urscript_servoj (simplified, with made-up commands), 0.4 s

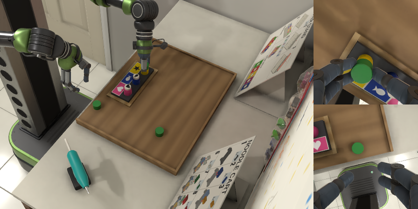R joints -11 -34 138 34 -78 105, 309 -129 136, 25 -4 -97, -15 -99 0, 36, tips 0 -27 146, 12 26 146, -12 26 146. L joints -12 -7 111 26 -80 131, 436 107 82, -2 7 -100, 47 -88 -7, 20, tips 0 15 142, 12 -22 147, -12 -21 146. Torso joints 697. Base. Camera 962 -787 1201, -28 54 -80, 87 50 3
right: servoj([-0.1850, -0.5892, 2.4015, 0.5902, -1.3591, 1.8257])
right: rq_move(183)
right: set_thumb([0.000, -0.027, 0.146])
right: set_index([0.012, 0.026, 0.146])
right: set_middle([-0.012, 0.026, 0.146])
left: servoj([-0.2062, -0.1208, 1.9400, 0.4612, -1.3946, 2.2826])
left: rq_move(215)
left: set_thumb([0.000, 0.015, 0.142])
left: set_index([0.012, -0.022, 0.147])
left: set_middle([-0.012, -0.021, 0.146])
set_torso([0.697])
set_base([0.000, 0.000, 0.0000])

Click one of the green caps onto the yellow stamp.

right: servoj([-0.1511, -0.3879, 2.2038, 0.6310, -1.4812, 1.8977])
right: rq_move(179)
left: servoj([-0.2060, -0.1233, 1.9231, 0.4629, -1.3777, 2.2738])
left: rq_move(205)
left: set_thumb([0.000, 0.019, 0.143])
left: set_index([0.012, -0.025, 0.147])
left: set_middle([-0.012, -0.025, 0.146])
set_base([0.000, 0.000, 0.0001])
